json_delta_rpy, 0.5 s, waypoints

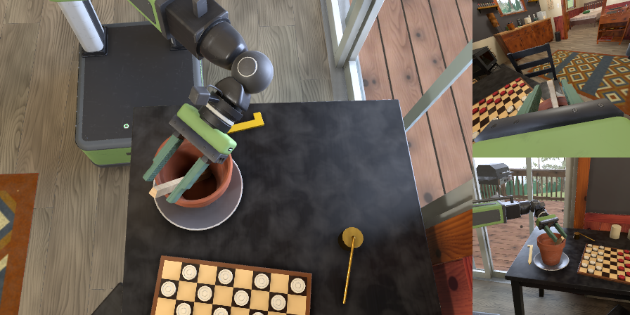R 667 180 189, 62 -69 -39, -74 -67 0, 49. Camera 896 286 896, -36 4 -93, 10 100 1

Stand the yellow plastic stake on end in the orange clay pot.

{"arm": {"position": {"x": -0.7, "y": 3.7, "z": -0.1}, "grip": 0.53}}
